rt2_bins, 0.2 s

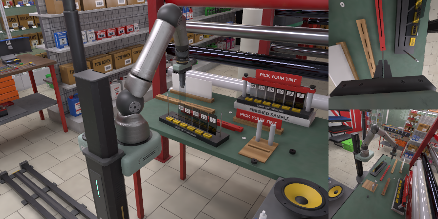R 523 82 182, 0 0 -100, -100 6 0, 3. Base. Camera -654 -767 715, 69 58 -43, 63 -78 -4

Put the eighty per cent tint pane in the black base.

0 86 117 117 128 128 120 255 128 128 128
